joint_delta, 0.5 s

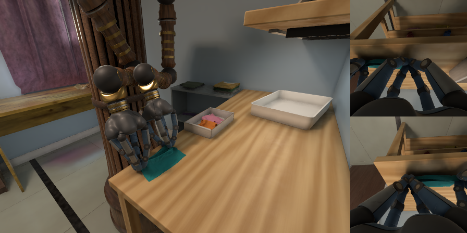R joints -102 35 141 128 -7 -85 -92, 441 -309 831, 33 0 -94, 67 70 23, 4, tips 0 -10 184, 9 0 183, -3 13 182, -9 1 183. L joints -42 1 -17 106 -19 -91 11, 434 -158 831, 41 -3 -91, -64 71 -31, 2, tips 0 10 180, 12 2 180, -2 -11 180, -11 -1 180. Torso joints 482. Base. Camera 825 -540 1178, -62 68 -40, 75 66 -4

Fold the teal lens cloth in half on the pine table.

R500500500500500500500496t500523489i473499486m503474484r528499485 L758502238501504499505498t500484490i479498487m501521487r521501487 B500500500
